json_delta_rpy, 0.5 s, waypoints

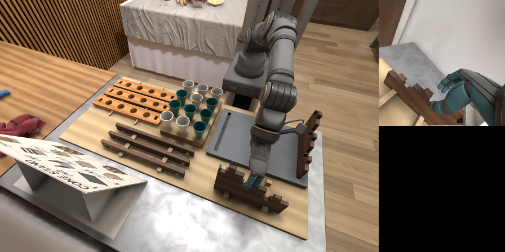R 691 116 167, 0 0 -100, 100 0 0, 31, tips 12 18 104, 18 61 105, 4 61 105. Base. Camera 957 44 636, -59 -24 -77, -39 92 1

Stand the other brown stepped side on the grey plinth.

{"arm": {"position": {"x": -0.2, "y": 2.9, "z": -66.0}, "rotation": {"roll": -0.1, "pitch": 0.5, "yaw": 0.0}, "thumb": {"thumb_x": -0.2, "thumb_y": 0.0, "thumb_z": -0.1}, "index": {"index_x": 0.0, "index_y": -0.2, "index_z": 0.0}, "middle": {"middle_x": 0.0, "middle_y": -0.1, "middle_z": 0.0}}, "base": {"forward": 0.1, "left": 0.0, "turn_left": 0.0}}
